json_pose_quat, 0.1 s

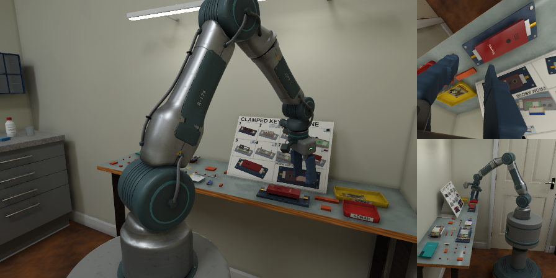R 539 -241 102, 23 -7 -97, 71 70 11, 52. Base. Camera -326 -291 405, 88 42 -22, 43 -90 1
{"arm": {"position": [0.539, -0.241, 0.102], "rotation": [0.120, 0.390, 0.913, 0.011], "gripper": 0.052}, "base": [0.000, 0.000, 0.000]}

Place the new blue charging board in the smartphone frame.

{"arm": {"position": [0.539, -0.242, 0.102], "rotation": [0.119, 0.389, 0.913, 0.012]}, "base": [0.000, 0.003, 0.000]}
